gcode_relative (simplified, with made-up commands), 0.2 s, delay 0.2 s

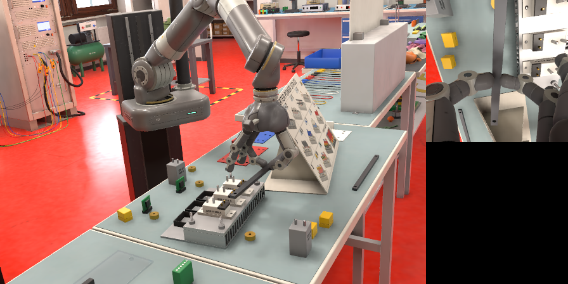R 707 84 146, 1 -2 -100, -86 -51 0, 7, tips 0 -16 157, 30 97 175, 0 14 159, -30 99 175. Base. Camera 1642 -448 606, -87 36 -34, 41 91 -8

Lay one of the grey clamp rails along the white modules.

G91 G1 X-32.3 Y-28.9 Z-2.1 A-0.7 B-0.1 C2.7 S0.0
